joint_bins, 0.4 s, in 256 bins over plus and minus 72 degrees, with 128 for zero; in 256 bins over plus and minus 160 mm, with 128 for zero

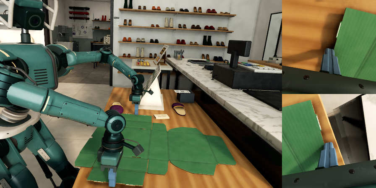R joints 98 47 -121 84 -82 67 -148, 514 -310 22, 0 -2 -100, 5 -100 2, 0. L joints 99 56 -120 92 -87 68 -143, 479 347 22, 0 2 -100, 6 -100 -2, 0. Torso joints 350. Base. Camera 675 -894 484, -13 96 -26, 99 15 5

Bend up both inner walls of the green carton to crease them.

134 127 129 131 130 133 132 2 133 127 131 132 129 134 132 0 131 128 128 128
